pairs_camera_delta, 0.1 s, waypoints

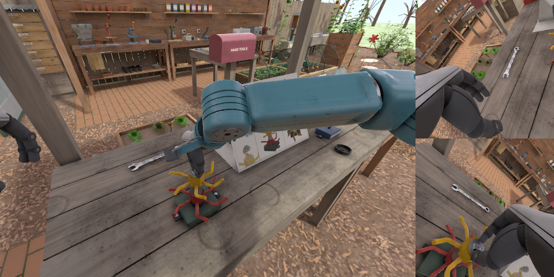R -30 73 433, 1 83 56, -40 -51 76, 9, tips 16 29 125, 16 62 124, 6 45 63. L -315 49 282, 0 82 58, 6 57 -82, 49, tips 15 -15 124, 21 -78 125, 4 -79 125. Base. Head -4 35. Camera 464, 0 -82 -57

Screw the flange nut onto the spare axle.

R: position x=+0 y=+0 z=+0 rotation rx=+0.0 ry=-22.4 rz=-15.1 grip=-1 thumb thumb_x=+0 thumb_y=-1 thumb_z=+0 index index_x=+0 index_y=-1 index_z=+0 middle middle_x=+0 middle_y=+0 middle_z=+2 | L: position x=+0 y=+0 z=+0 rotation rx=-0.1 ry=-0.1 rz=+0.0 grip=+1 thumb thumb_x=+0 thumb_y=+0 thumb_z=+0 middle middle_x=+0 middle_y=+0 middle_z=+0 | base forward=+0 left=+0 turn_left=+0.0
